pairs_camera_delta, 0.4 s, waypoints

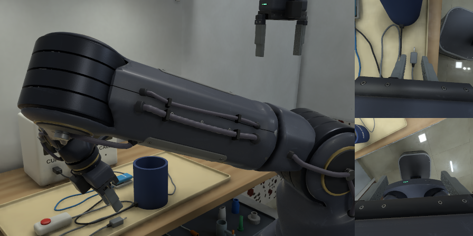R 249 -164 806, -1 97 26, 90 -11 43, 110. L -148 191 747, 32 79 52, 66 21 -72, 31. Base. Camera 447, 1 -97 -26

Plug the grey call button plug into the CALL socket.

R: position x=+0 y=+0 z=+0 | L: position x=+0 y=+43 z=+12 rotation rx=-0.5 ry=-0.3 rz=-0.1 | base forward=+0 left=+0 turn_left=+0.0
